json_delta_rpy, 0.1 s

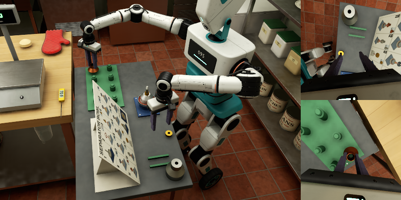R 541 -501 940, 0 0 -100, 45 -90 0, 32. L 482 161 1021, 0 0 -100, 100 -5 0, 68. Base. Camera 967 785 1953, -40 -59 -70, -85 53 4

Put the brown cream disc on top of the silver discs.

{"right": {"grip": 0.00}}
